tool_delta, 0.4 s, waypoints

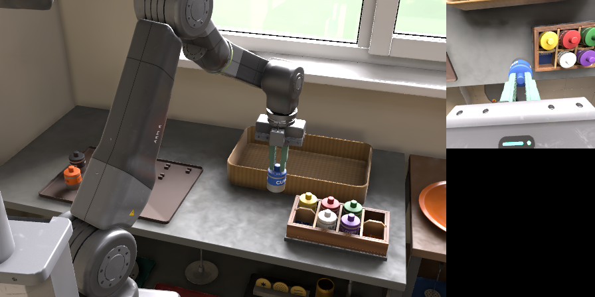R 135 669 1039, -1 100 0, 96 1 -29, 14. Base. Camera 858, 0 51 86, 100 0 0

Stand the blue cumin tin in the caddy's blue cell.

R490577520500500500486 B500500500
